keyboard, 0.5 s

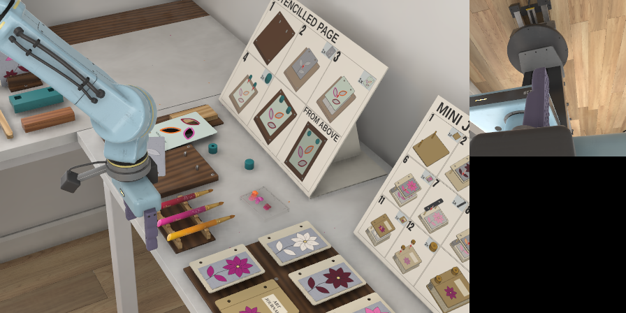R -154 783 937, 0 100 0, 48 0 -87, 72. Camera 935, 1 58 82, 100 -2 0

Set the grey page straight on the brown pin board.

> a15 f23 w105 e3
